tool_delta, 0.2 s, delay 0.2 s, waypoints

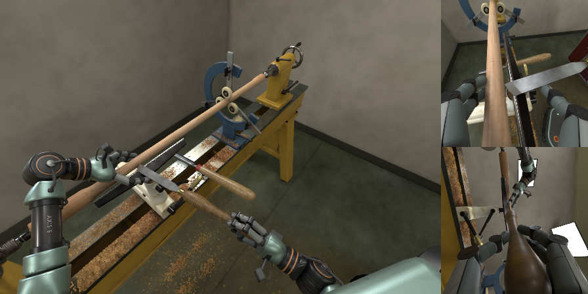R 32 543 239, -84 -14 53, 13 -99 -5, 12, tips 0 -15 143, 12 13 144, -12 15 146. L -267 524 410, 60 62 50, 61 5 -79, 90, tips 0 54 145, 12 -53 147, -12 -53 147. Base. Head -17 46. Camera 1659, 0 72 70, 100 0 0

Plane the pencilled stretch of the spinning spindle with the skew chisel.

R500500500500500500488t500521490i500486494m500480491 L499502503498500499485t500501500i500506500m500503500 B500500499 E497499
